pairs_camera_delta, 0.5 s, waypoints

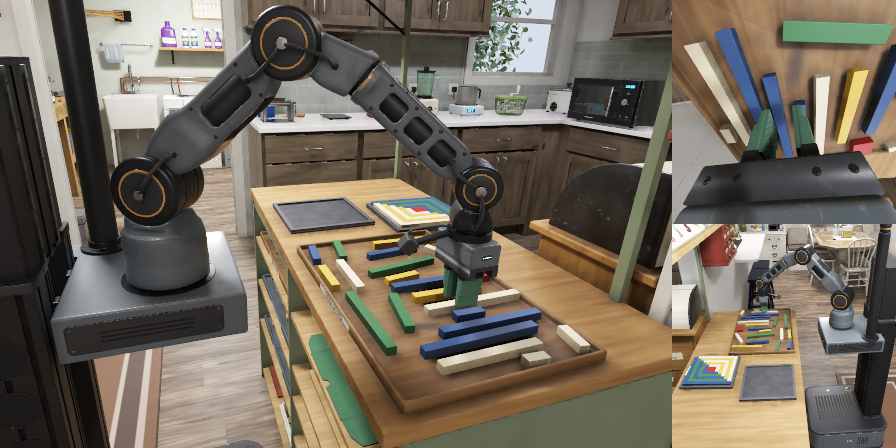R 207 115 722, -2 93 35, -35 -34 87, 23. Base. Camera 435, 2 -94 -35

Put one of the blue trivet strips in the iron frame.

position x=+30 y=+35 z=-26 rotation rx=-0.3 ry=+0.1 rz=-0.3 | base forward=+0 left=+0 turn_left=+0.0
